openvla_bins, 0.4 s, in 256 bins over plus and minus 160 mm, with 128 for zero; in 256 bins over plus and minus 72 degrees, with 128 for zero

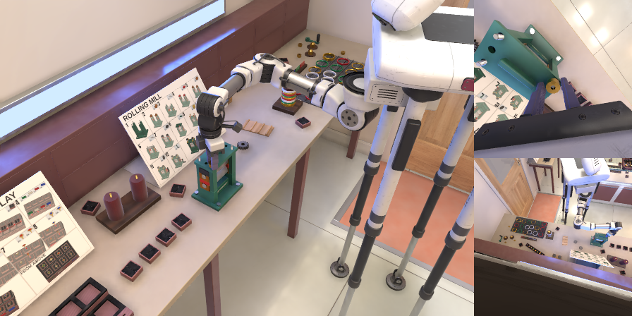R -80 14 1360, 0 75 66, 40 60 -69, 30. Base. Camera 1110, 0 -75 -66

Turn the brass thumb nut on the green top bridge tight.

128 128 129 128 124 125 39 128 128 128
